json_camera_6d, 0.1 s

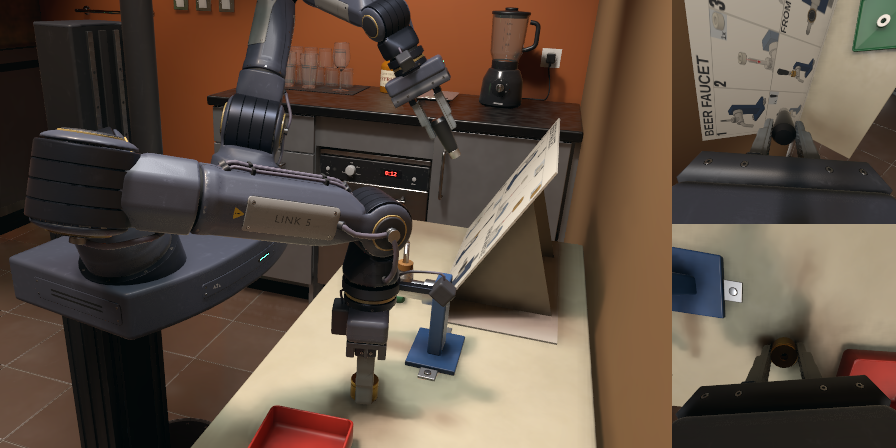R 37 205 785, -4 93 36, -10 36 -93, 35. L 198 -182 1147, 49 85 22, -85 40 33, 30. Base. Camera 491, 3 -93 -36
{"right": {"position": [0.037, 0.205, 0.785], "rotation": [0.994, 0.068, -0.079, -0.099, 0.357, -0.929], "gripper": 0.035}, "left": {"position": [0.198, -0.182, 1.147], "rotation": [-0.192, 0.352, -0.916, -0.852, 0.403, 0.334], "gripper": 0.030}, "base": [0.000, 0.000, 0.000]}

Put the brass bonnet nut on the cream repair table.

{"right": {"position": [0.037, 0.206, 0.786], "rotation": [0.995, 0.068, -0.079, -0.098, 0.359, -0.928], "gripper": 0.052}, "left": {"position": [0.198, -0.182, 1.147], "rotation": [-0.192, 0.351, -0.916, -0.852, 0.403, 0.333], "gripper": 0.022}, "base": [0.000, 0.000, 0.000]}
